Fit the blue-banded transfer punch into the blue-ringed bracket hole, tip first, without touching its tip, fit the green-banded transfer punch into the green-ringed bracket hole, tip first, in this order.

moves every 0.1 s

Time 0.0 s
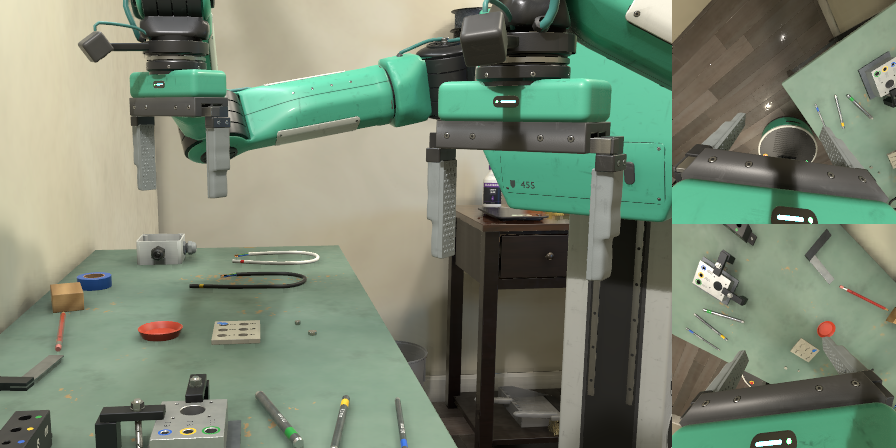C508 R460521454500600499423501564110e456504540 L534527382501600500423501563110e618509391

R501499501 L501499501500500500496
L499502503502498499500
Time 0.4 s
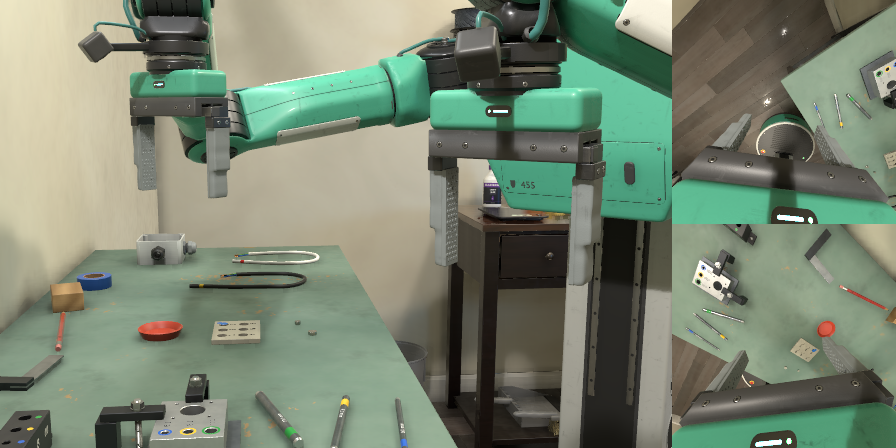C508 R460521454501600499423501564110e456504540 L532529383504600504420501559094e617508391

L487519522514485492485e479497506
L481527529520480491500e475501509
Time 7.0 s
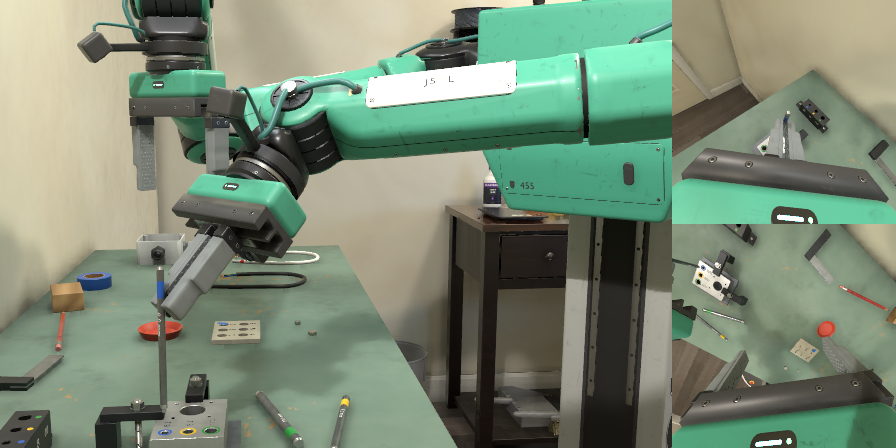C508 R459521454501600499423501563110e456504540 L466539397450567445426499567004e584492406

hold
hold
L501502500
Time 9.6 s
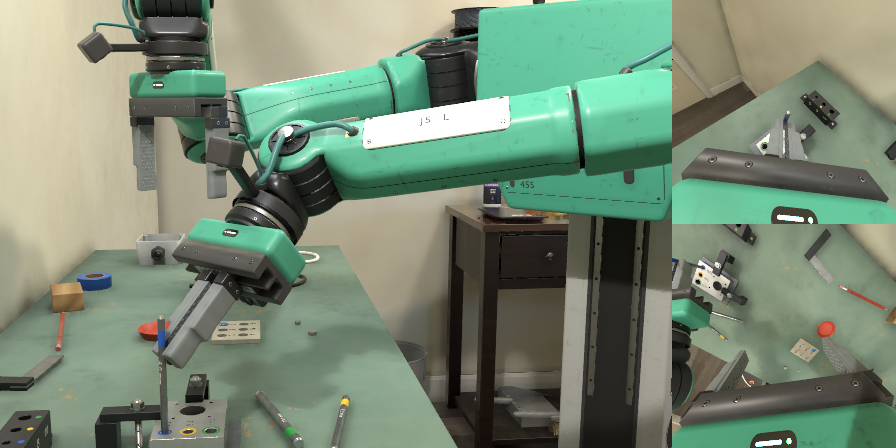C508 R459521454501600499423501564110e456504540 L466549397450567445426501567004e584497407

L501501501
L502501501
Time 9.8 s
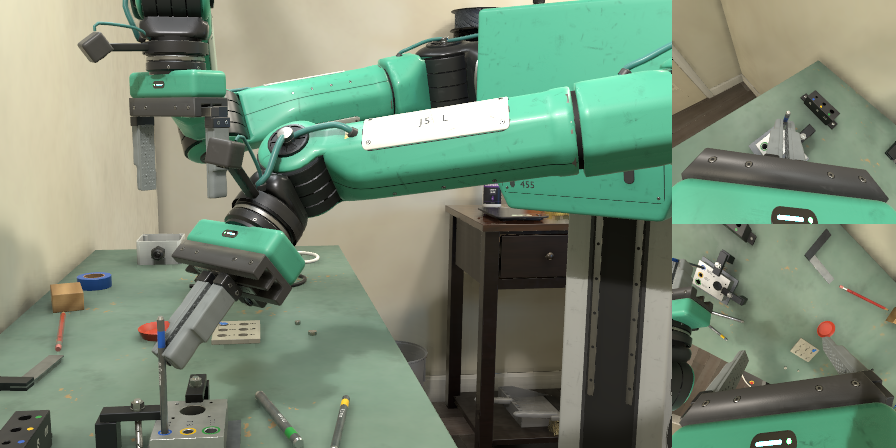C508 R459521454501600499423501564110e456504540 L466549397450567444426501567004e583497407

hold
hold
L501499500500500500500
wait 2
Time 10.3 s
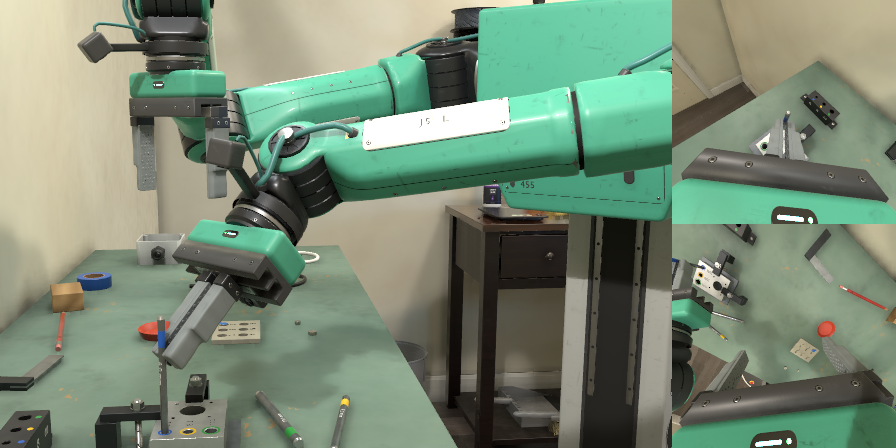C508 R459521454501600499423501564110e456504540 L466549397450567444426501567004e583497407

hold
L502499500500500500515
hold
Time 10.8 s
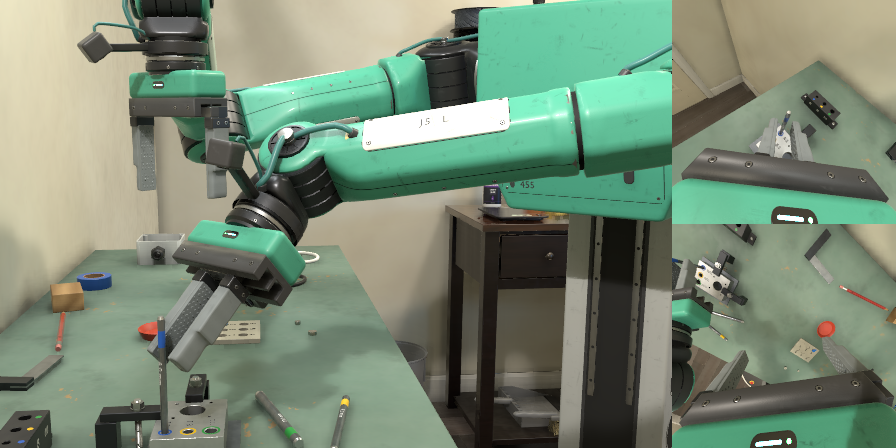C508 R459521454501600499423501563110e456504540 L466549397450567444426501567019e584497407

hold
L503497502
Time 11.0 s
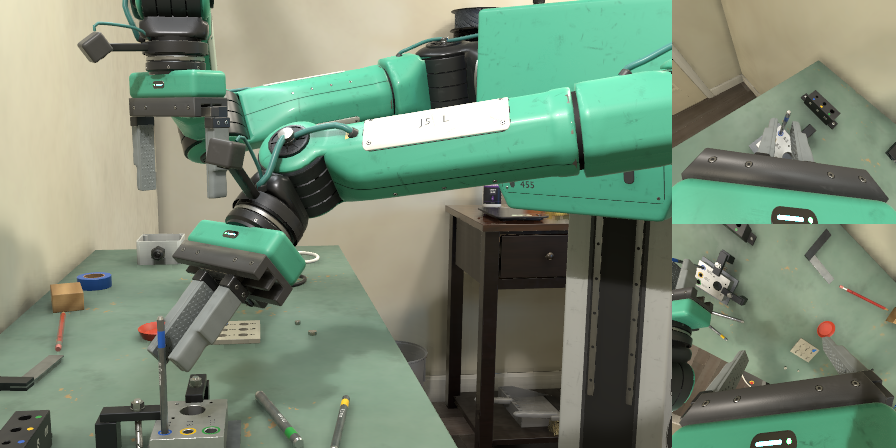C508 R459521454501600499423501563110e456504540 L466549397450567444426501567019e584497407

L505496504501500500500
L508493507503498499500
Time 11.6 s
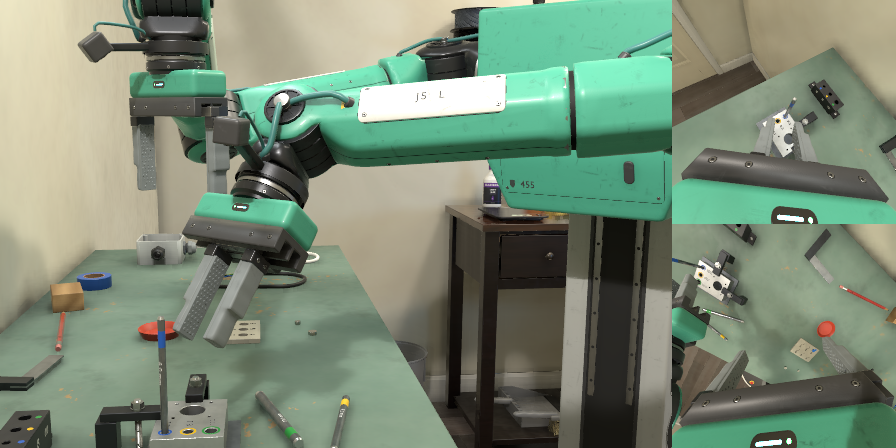C508 R459521454501600499423501564110e456504540 L472546402466580451417499556027e583495408

L515503510524481487503
L515505509527480487500e480503518
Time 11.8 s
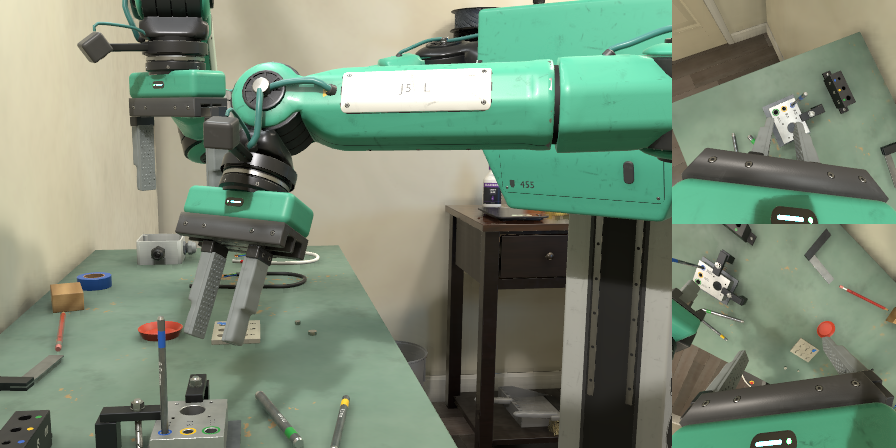C508 R459521454501600499423501564110e456504540 L475548404481591463410499543030e580495411

L514504509527480489503e482502517
L514504508528480491500e486506515
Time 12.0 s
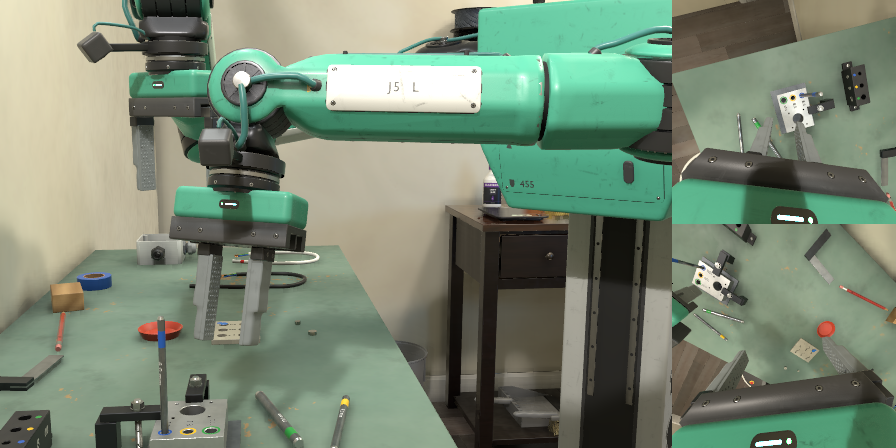C508 R459521454501600499423501564110e456504540 L478549406492598479404499529033e576496414

L514504508529480493504e490508512
L514505507529480496500
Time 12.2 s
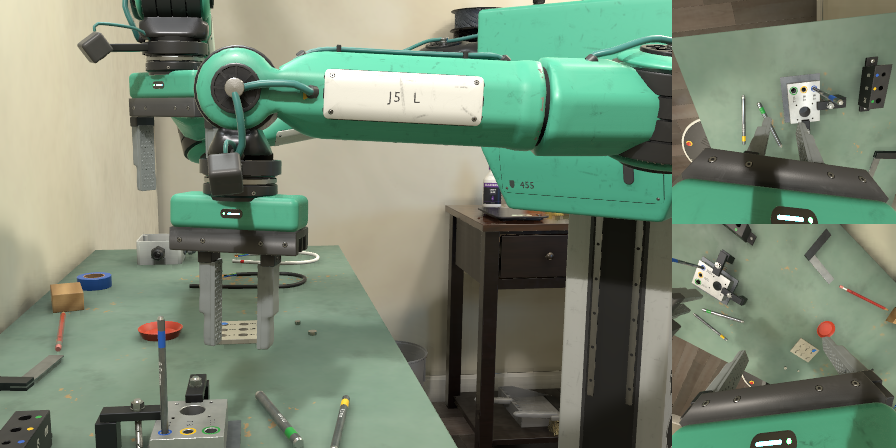C508 R459521454501600499423501563110e456504540 L481550408499600500401499515037e575497416

L514505507529479498503
L515505506530479500500
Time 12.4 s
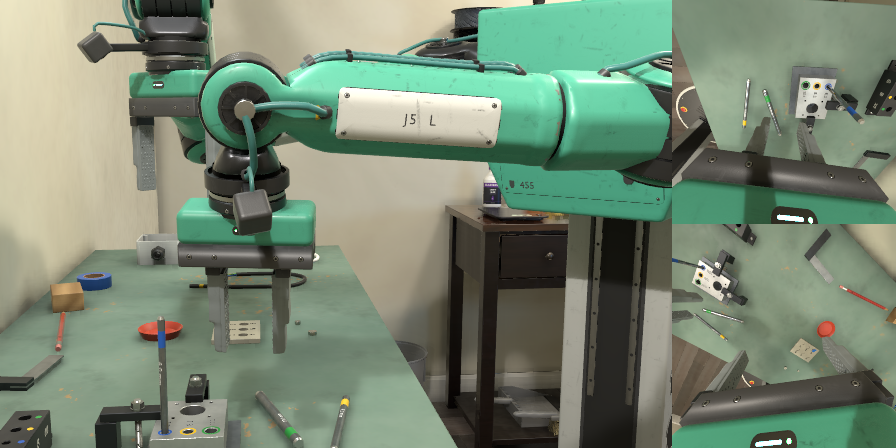C508 R459521454501600499423501564110e456504540 L483551409499598521400499499040e575500415

L515505506529480502503
L515507505528481504500
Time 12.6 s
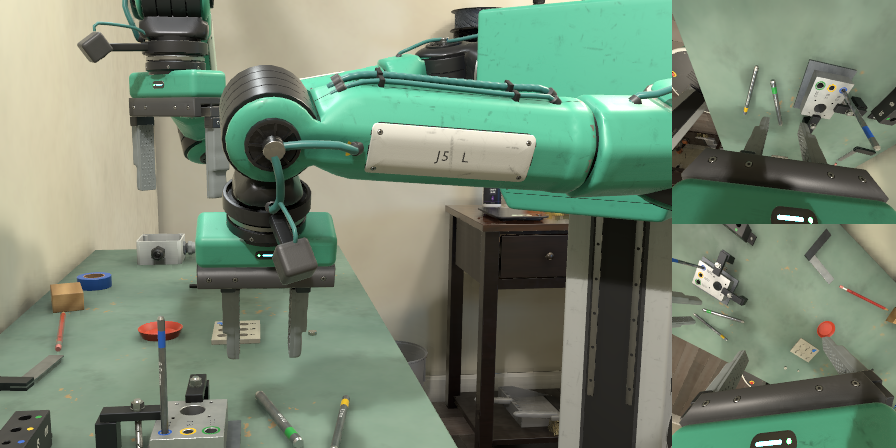C508 R459521454501600499423501564110e456504540 L486553410493591540401499484043e579505413

L514509505526482506500
L511511504521485506500
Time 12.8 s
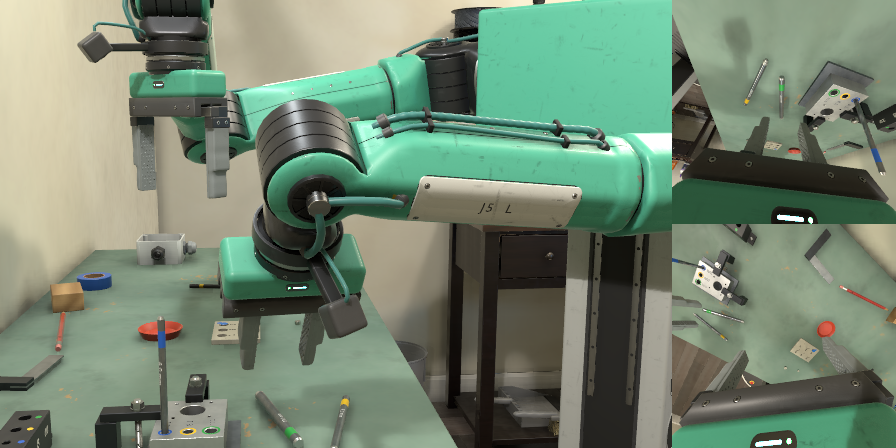C508 R459521454501600499423501564110e456504540 L489555411483582555404499471043e586513410

L508513503516488505500
L505513503510493503500
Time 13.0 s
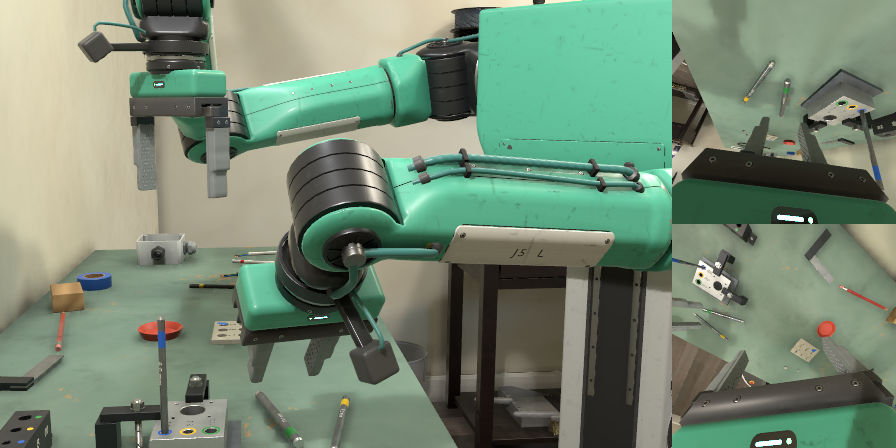C508 R460521454501600499423501564110e456504540 L490558411476576561407500464043e590519408

L504512501
L501506501
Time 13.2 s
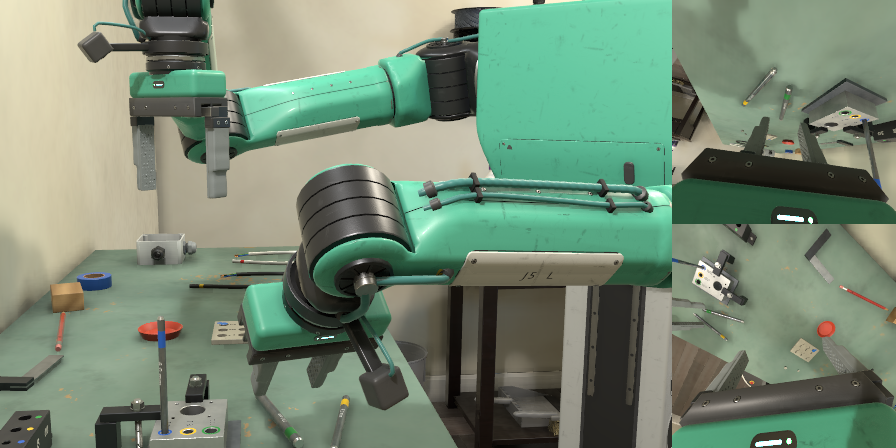C508 R459521454501600499423501564110e456504540 L490561411476574562407500463043e592522408

L501501501500500500500
hold
hold
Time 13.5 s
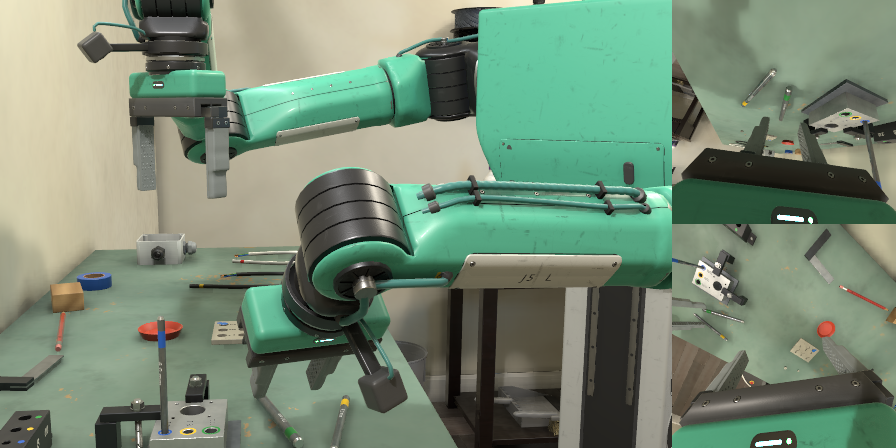C508 R459521454501600499423501563110e456504540 L490561411476574562407500463043e592522408

L501506503500500500492
L501514505500499500485
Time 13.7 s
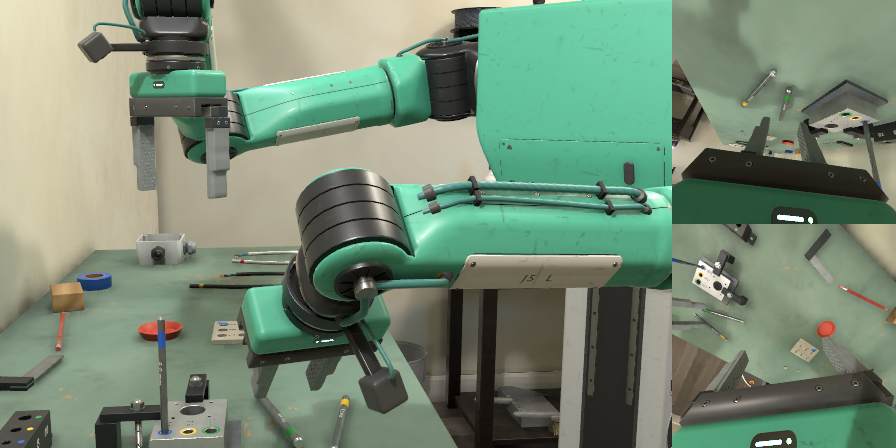C508 R460521454501600499423501563110e456504540 L490562412475574562407500463034e592522409

L501520506e499507505
L501521504500499501500e498506505
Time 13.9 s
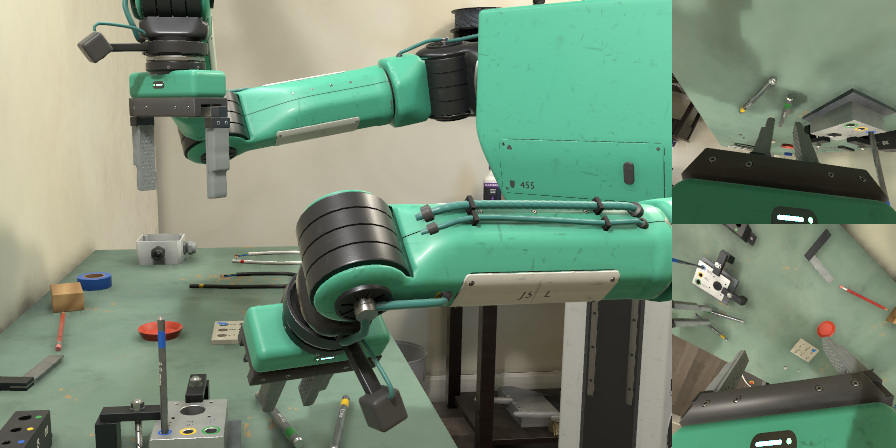C508 R459521454501600499423501563110e456504540 L490566413475574562407501462028e592524409

L501516502
L501510501
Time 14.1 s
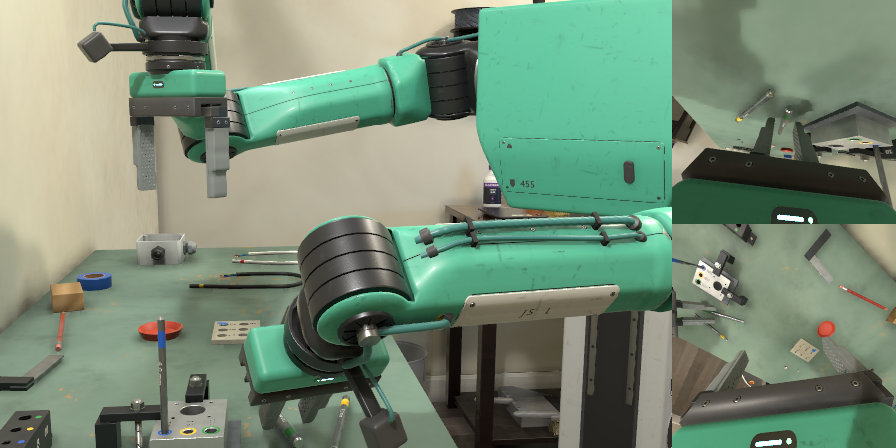C508 R459521454501600499423501564110e456504540 L490570413474574562408500462028e592526410

L501504501
L502502500
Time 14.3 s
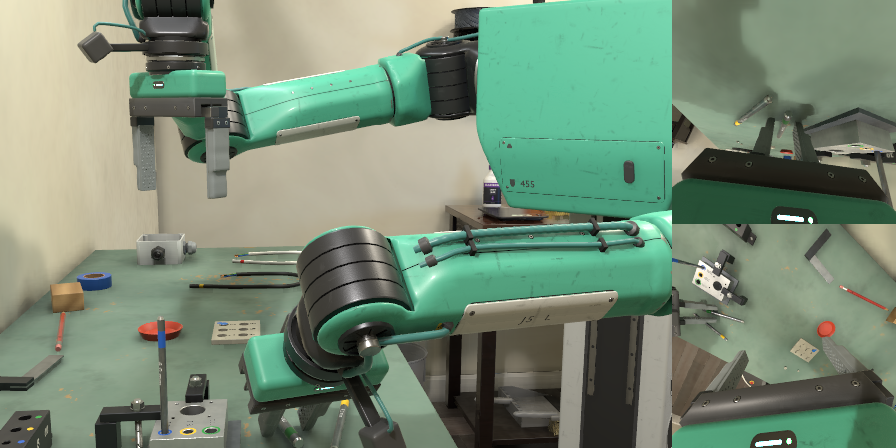C508 R459521454501600499423501563110e456504540 L490571413474574562407500462028e592526411

L502501500
hold
hold
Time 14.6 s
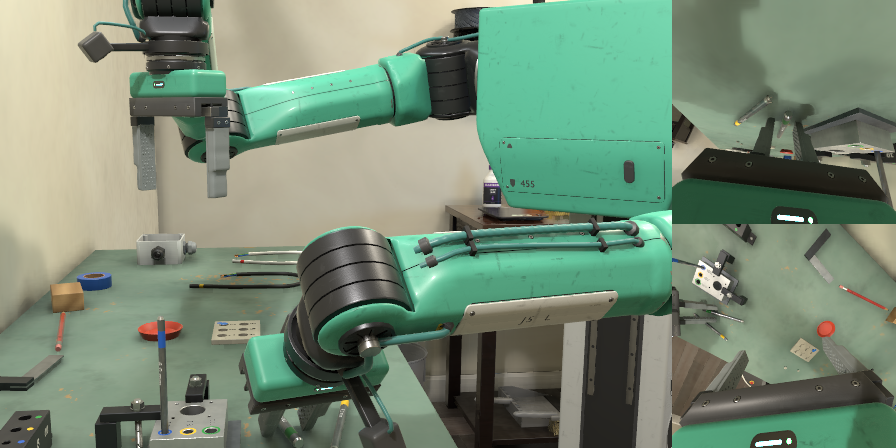C508 R459521455501600499423501564110e456504540 L490571413474574562407500462028e592526411

L502501500500500500472
hold
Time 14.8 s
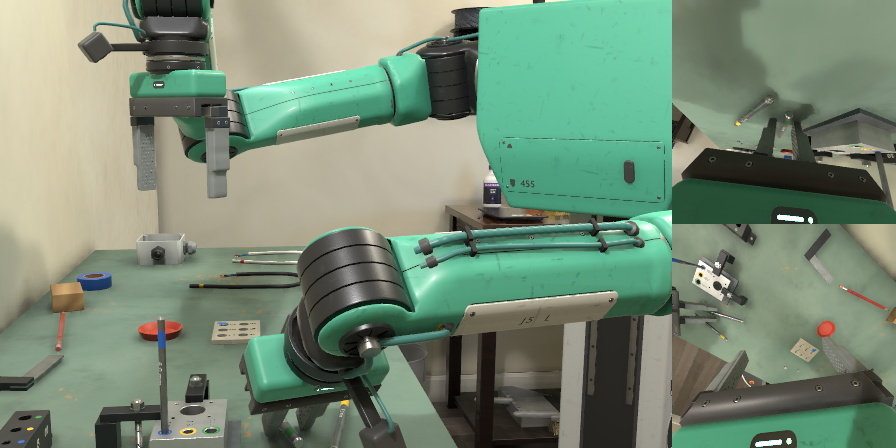C508 R460521454501600499423501564110e456504540 L490571414474574562407500462011e592526411

hold
hold
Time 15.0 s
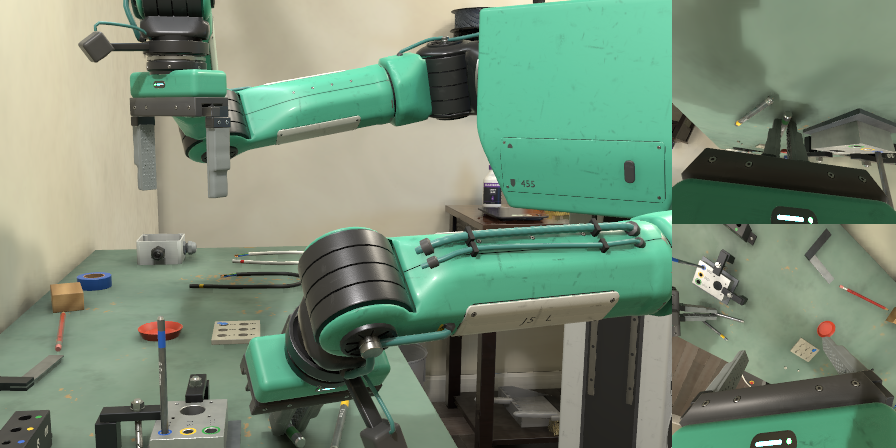C508 R460521454501600499423501563110e456504540 L490571413474574563407500462009e592526411

R501499500 L501498500
L501492500499500500500
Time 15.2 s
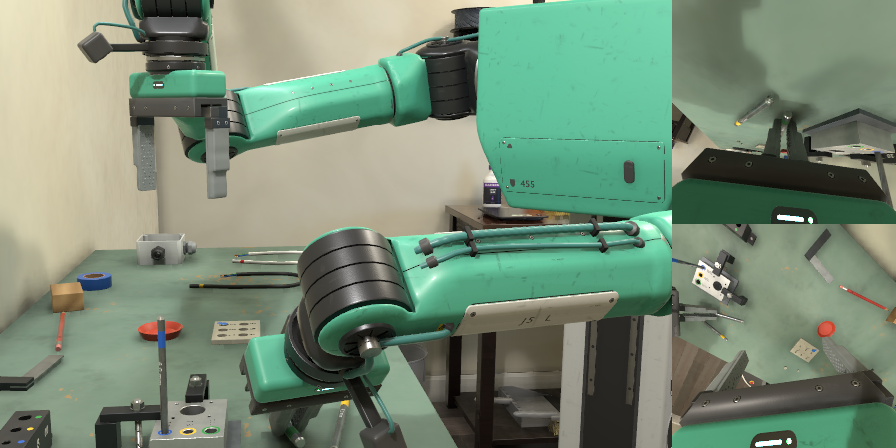C508 R459521454501600499423501564110e456504540 L490571413475574562407500462009e592526411

L501483501
L502473501
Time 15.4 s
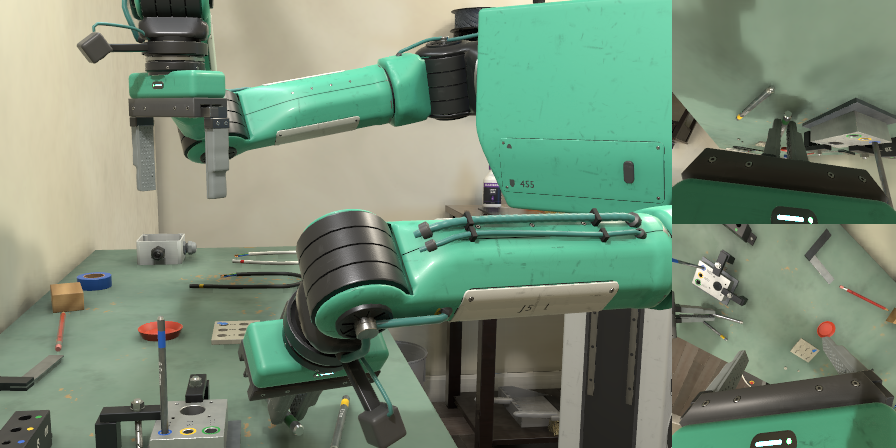C508 R459521454501600499423501563110e456504540 L490567413475574562407500462009e592525410

L502472501
L502477501
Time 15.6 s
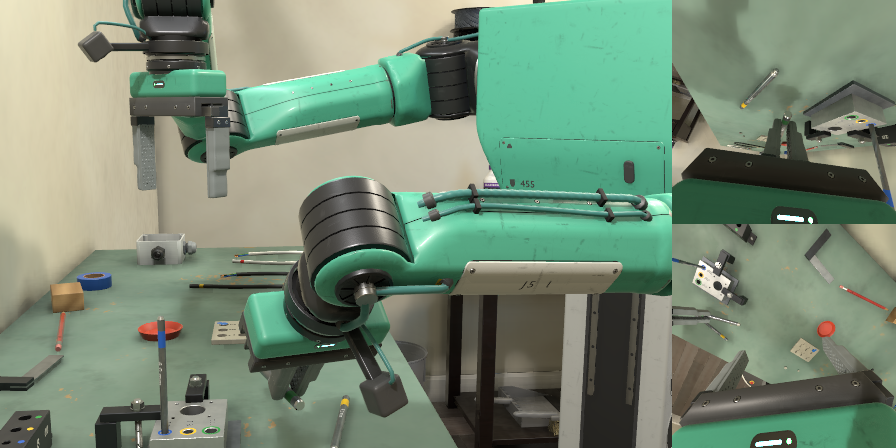C508 R460521454501600499423501563110e456504540 L490562413475575562407500462009e593523409

L501486501
L501493500
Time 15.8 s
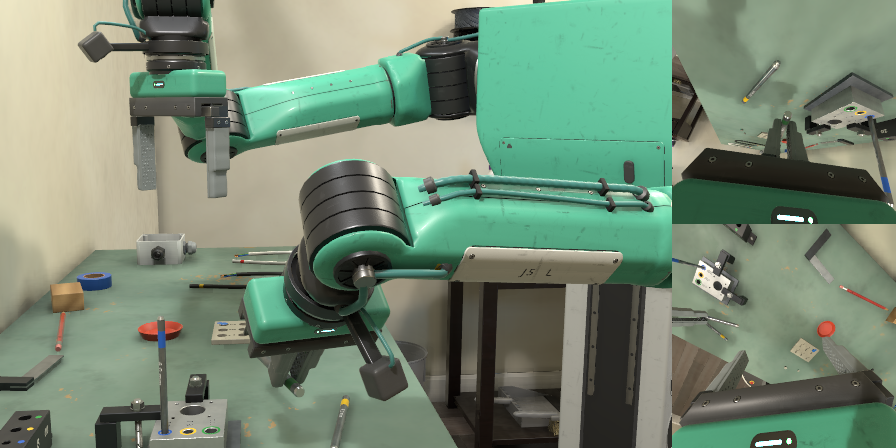C508 R460521454501600499423501564110e456504540 L490559414475574562407500462009e593522408

hold
hold
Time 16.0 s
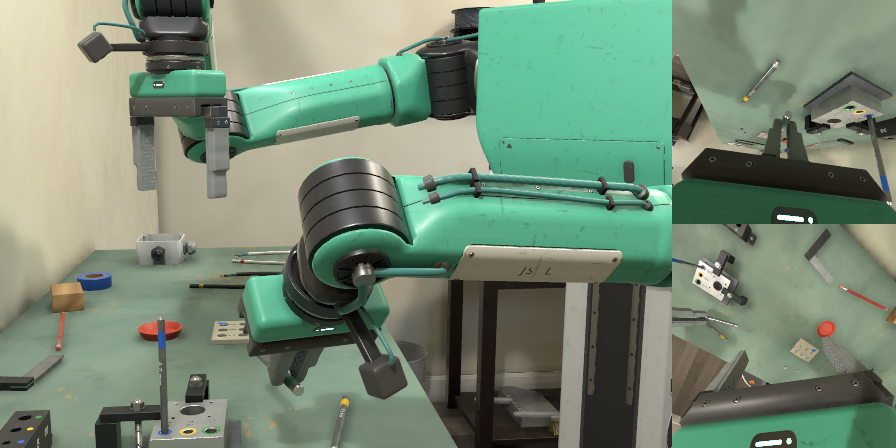C508 R459521454501600499423501564110e456504540 L490559413475574562407500462009e593522408

L500496497497502499500
L497492493493505498500
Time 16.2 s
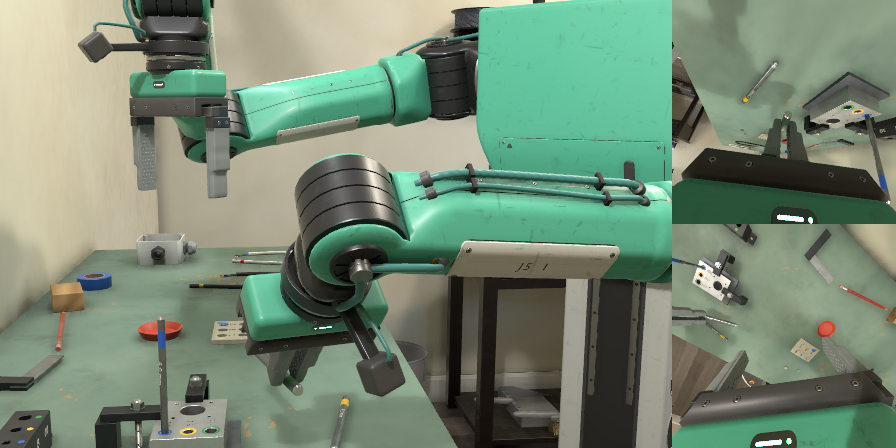C508 R460521454501600499423501564110e456504540 L489559412477576560407500464009e592521408

L492486489486510496500
L488483485480513495500
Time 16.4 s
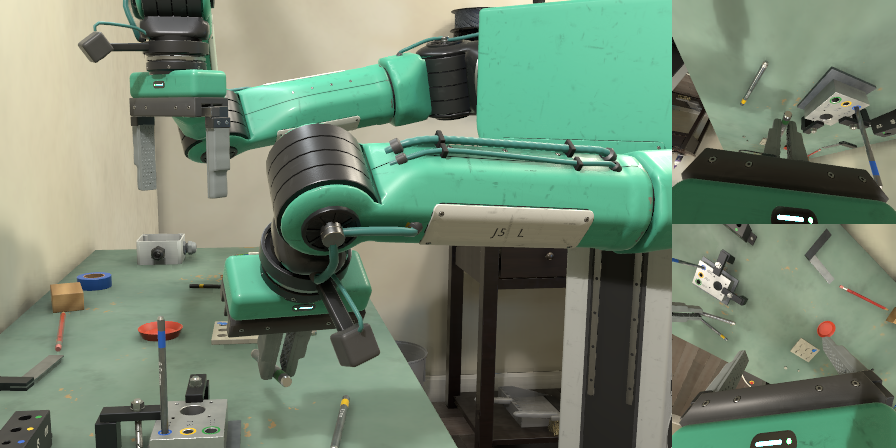C508 R460521454501600499423501564110e456504540 L487556410484583553404499472009e587515410

L485477482475516494500
L484475481471519495500
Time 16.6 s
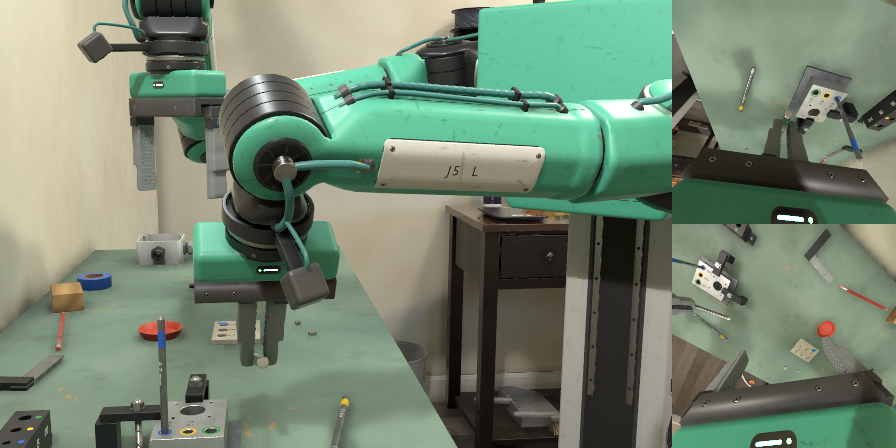C508 R459521454501600499423501564110e456504540 L483551406493592539401499484009e578505414

L484473484468520496500
L485474487467520498500
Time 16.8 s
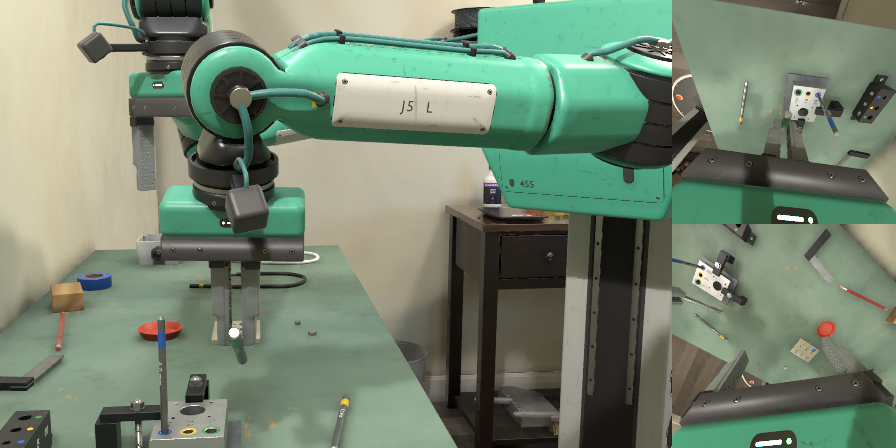C508 R459521455501600499423501563110e456504540 L479546403499599517400499499009e571496420

L488477490468520501500e493478506
L490479492468521504500
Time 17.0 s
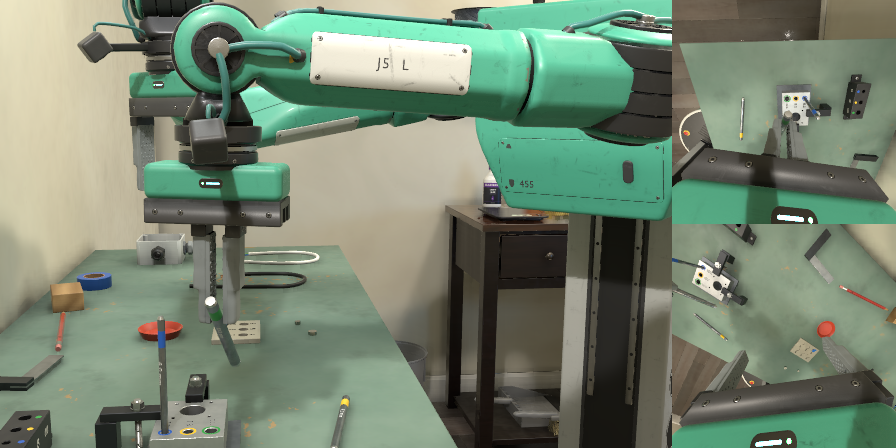C508 R459521455501600499423501563110e456504540 L476542400498600494401499514009e569491421

L494482493469521506500
L496484496470520508500
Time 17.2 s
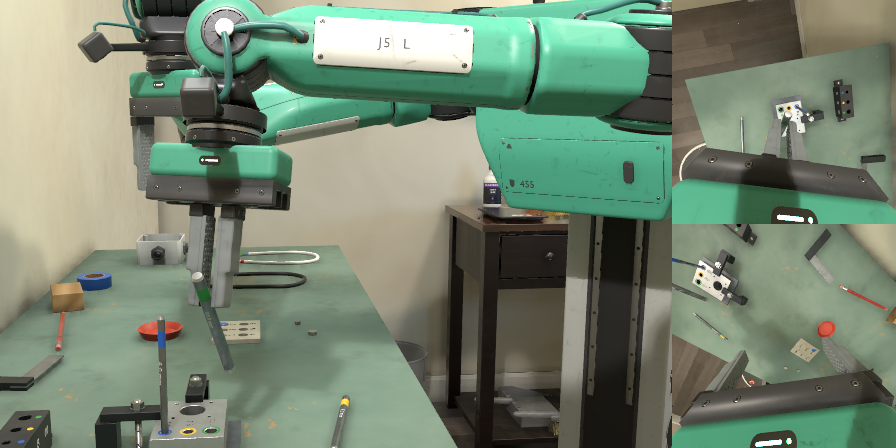C508 R460521454501600499423501563110e456504540 L475538399490596472405499530009e573489417

L499487497471520510500
L502490498473519511500e526495476
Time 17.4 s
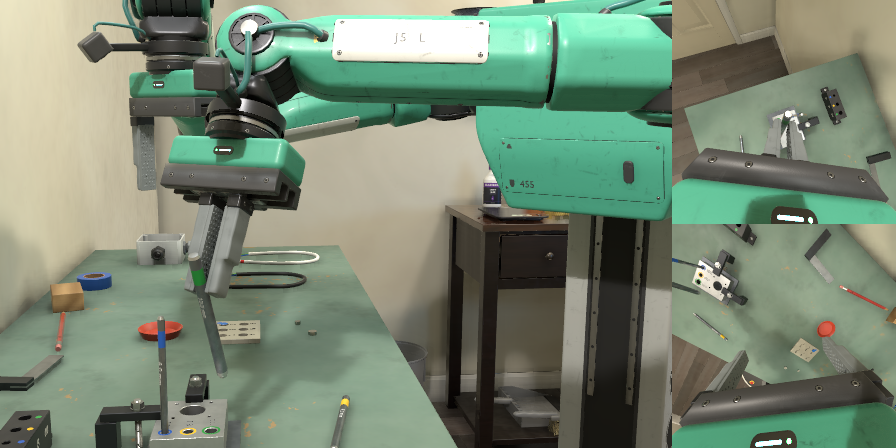C508 R459521454501600499423501564110e456504540 L474535398478587455410499543009e578488412

L505496498477518511500e527496477
L506501498481515510500
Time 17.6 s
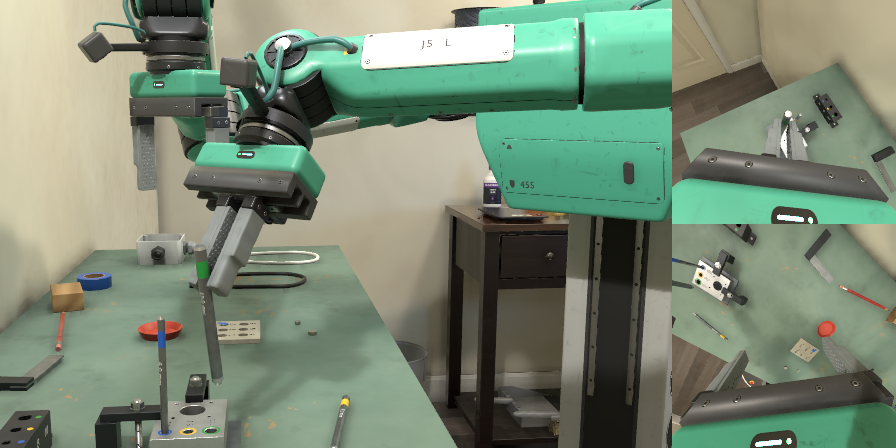C508 R460521454501600499423501564110e456504540 L475535398465576446416500554009e584487406

L505507498487510508500
L503510500492506505500
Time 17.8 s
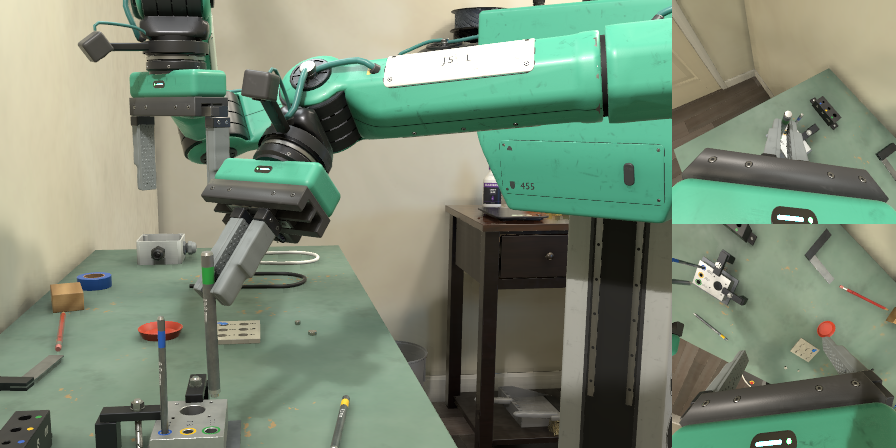C508 R460521454501600499423501564110e456504540 L475537397457569442420500560009e588488403

L502509501
L502506500499501501500
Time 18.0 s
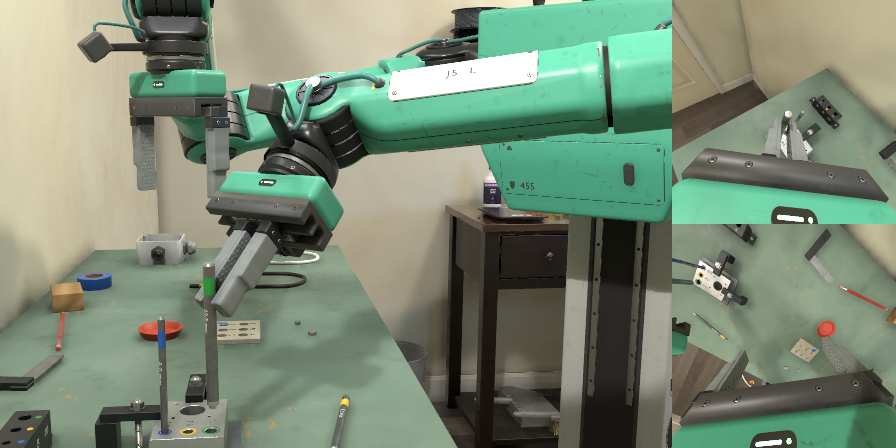C508 R459521454501600499423501564110e456504540 L475539398456568441421501561009e589489403

hold
hold
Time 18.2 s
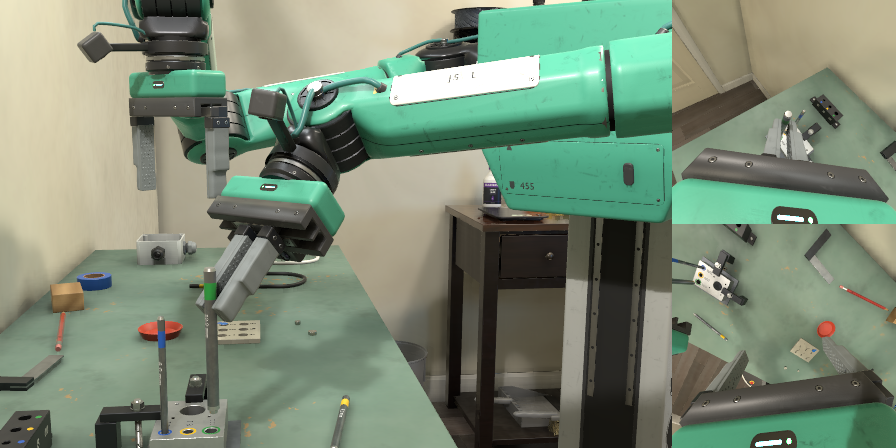C508 R459521454501600499423501564110e456504540 L476539397455568442421500561009e589490402

hold
L500502500
L499505500
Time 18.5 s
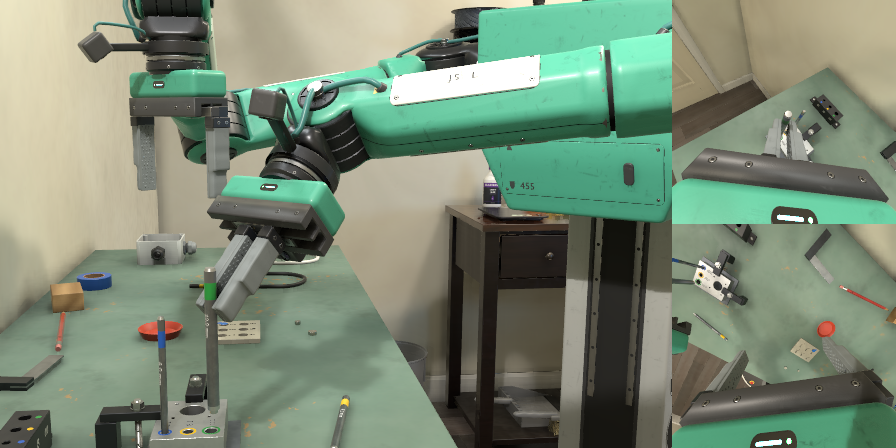C508 R460521454501600499423501563110e456504540 L475540397455568442421500561009e589490403

L500506500499500501500
L501504499
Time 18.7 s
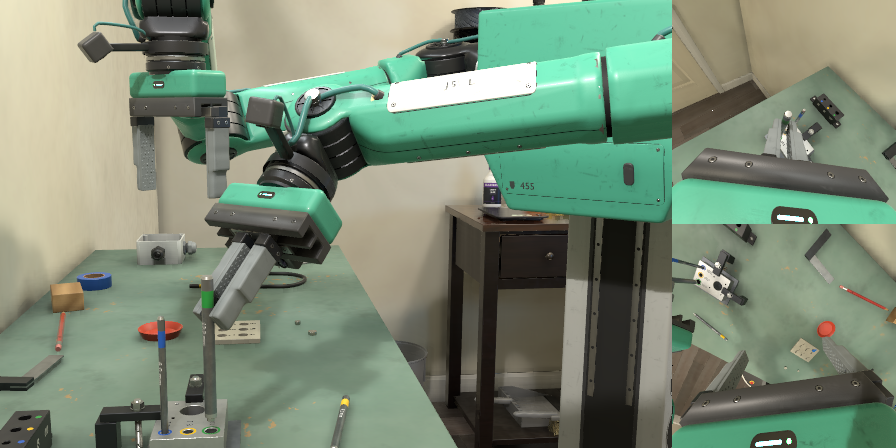C508 R459521454501600499423501563110e456504540 L475541397455567441421500561009e589491403

L502503500
L502501500
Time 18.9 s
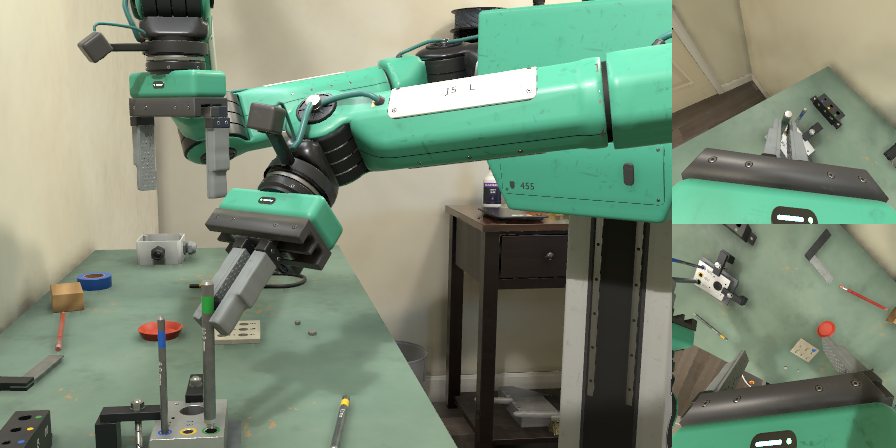C508 R459521454501600499423501564110e456504540 L475542397455567441421500561009e589492403

hold
hold
L501499500
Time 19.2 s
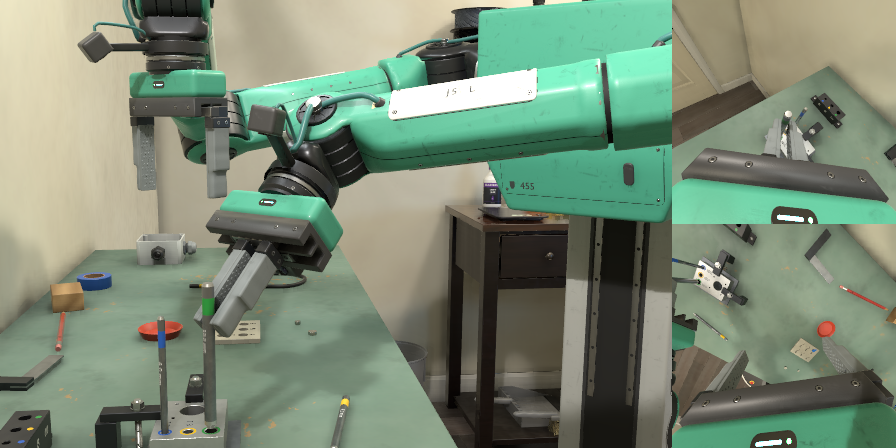C508 R459521454501600499423501564110e456504540 L475543397455567441421500561009e589492403

L501501500
L502502501
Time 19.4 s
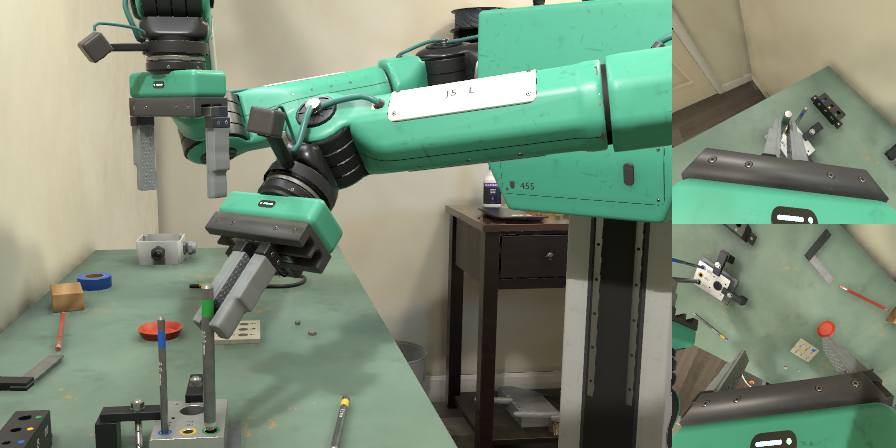C508 R459521454501600499423501564110e456504540 L475543397455567441421500561009e589492403

L502502501
L502502500
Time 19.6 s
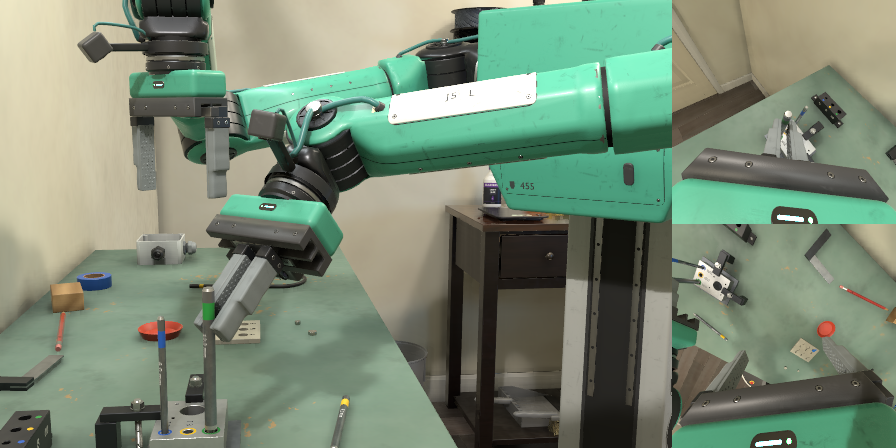C508 R459521454501600499423501564110e456504540 L475544397455567441421500561009e589492403

L501503500
L501503500
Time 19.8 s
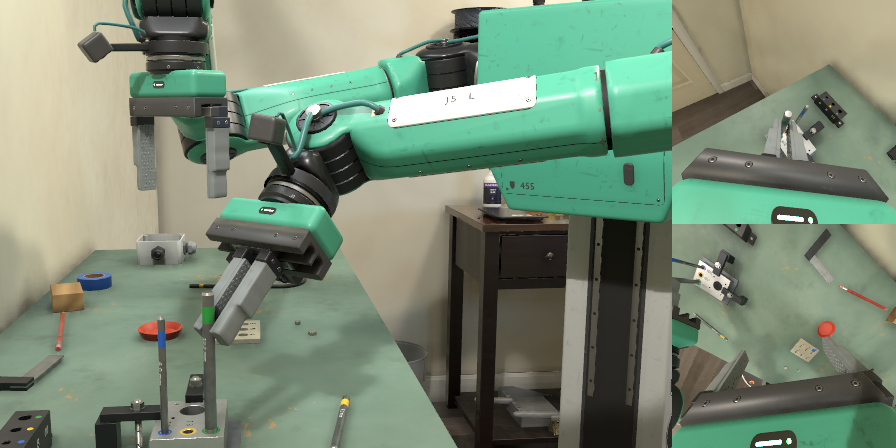C508 R460521454501600499423501564110e456504540 L475545397455567441421500561009e589493403

L502503500
L502504500
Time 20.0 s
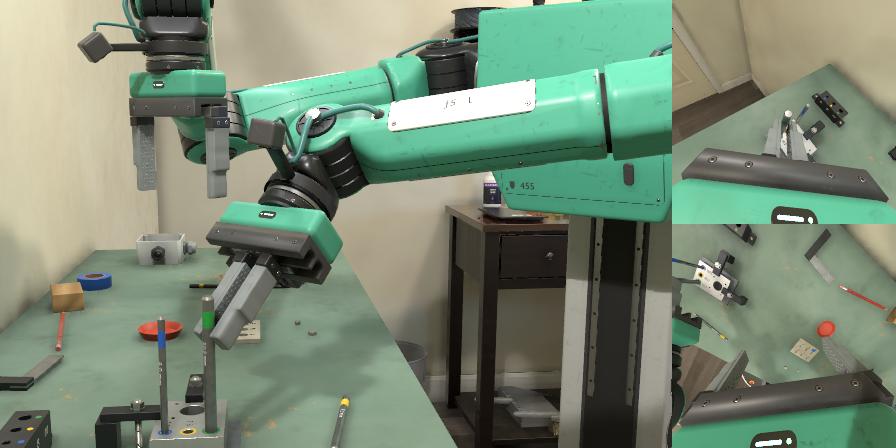C508 R459521454501600499423501564110e456504540 L475546397455567441421500561009e589494403

L502504500
L502504500
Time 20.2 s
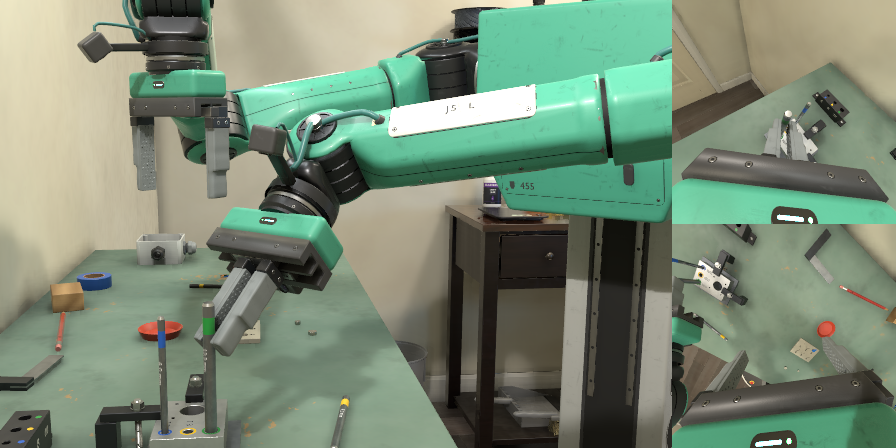C508 R459521454501600499423501564110e456504540 L475547397455567441421500561009e589494403

L501503501
L501503501
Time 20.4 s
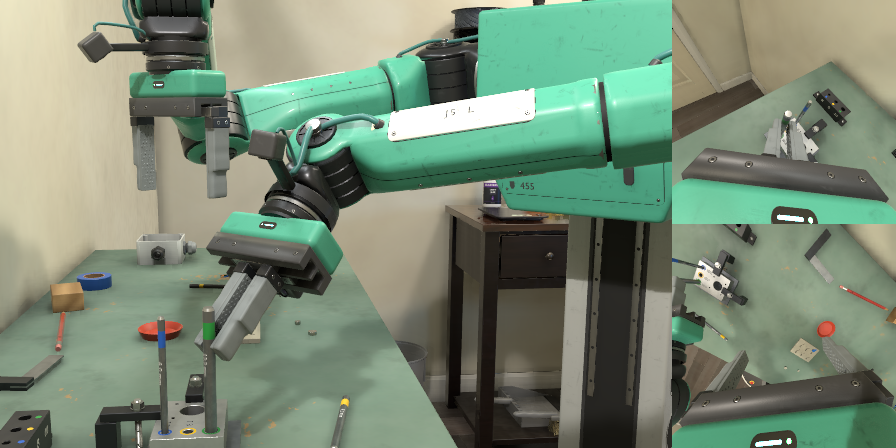C508 R460521454501600499423501564110e456504540 L475548397455567441421500561009e588495403

L501503500e498500502
L502503500
